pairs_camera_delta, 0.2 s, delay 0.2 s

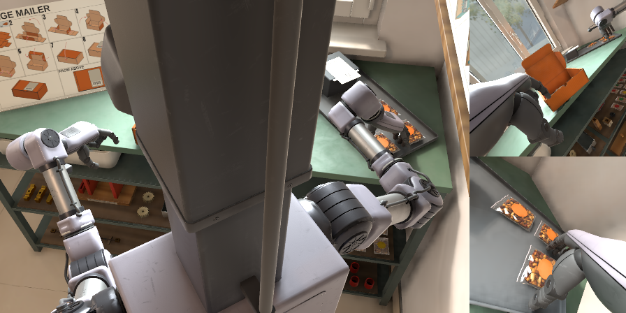R 434 -42 1404, 6 75 66, 95 -26 20, 95, tips 15 -8 124, 26 101 125, 5 102 125, -16 102 122, -39 97 106. L -347 -12 1263, 29 41 87, -51 83 -22, 45, tips 15 -5 125, 24 -87 126, 5 -43 74, -11 -40 66, -27 -37 60. Base. Camera 1866, -2 -65 -76

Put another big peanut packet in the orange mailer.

R: position x=+0 y=+0 z=+0 grip=-24 thumb thumb_x=+0 thumb_y=+15 thumb_z=+0 index index_x=-1 index_y=-13 index_z=+0 middle middle_x=+0 middle_y=-12 middle_z=+0 ring ring_x=+1 ring_y=-11 ring_z=+0 little little_x=+2 little_y=-11 little_z=+4 | L: position x=+0 y=+0 z=+0 rotation rx=+0.1 ry=-0.1 rz=+0.0 grip=+1 thumb thumb_x=+0 thumb_y=+0 thumb_z=+0 index index_x=+0 index_y=+1 index_z=+0 middle middle_x=+0 middle_y=+0 middle_z=-1 ring ring_x=+0 ring_y=+1 ring_z=+0 little little_x=+0 little_y=+0 little_z=+0 | base forward=+0 left=+0 turn_left=+0.0
